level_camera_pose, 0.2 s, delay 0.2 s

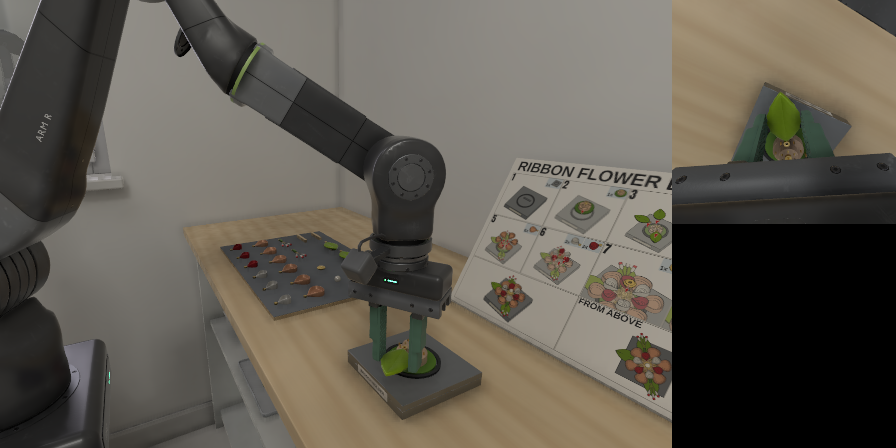R 71 282 418, 0 100 0, -85 0 52, 36. Base. Camera 346, 0 27 96, 100 1 0
R518571355500600500415500552036 B500500500

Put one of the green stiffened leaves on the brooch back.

R518574355500600500414500552020
